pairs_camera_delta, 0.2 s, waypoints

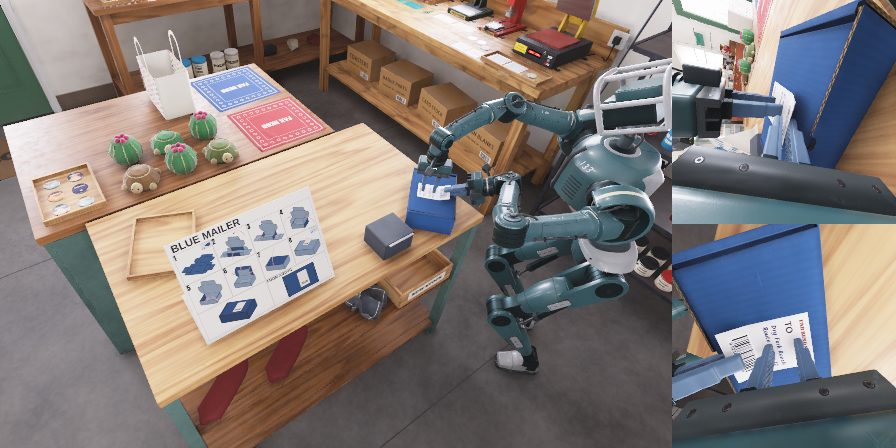R 332 -128 1486, -4 70 71, -98 -18 13, 28. L 397 -115 1475, -91 9 39, 34 71 62, 7. Base. Camera 1054, 4 -69 -72

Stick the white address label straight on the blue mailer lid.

R: position x=-1 y=+5 z=+5 rotation rx=-0.1 ry=+0.0 rz=-0.3 grip=+1 | L: position x=+9 y=-1 z=-4 rotation rx=+0.0 ry=+0.2 rz=-0.1 grip=+6 | base forward=+0 left=+0 turn_left=+0.0
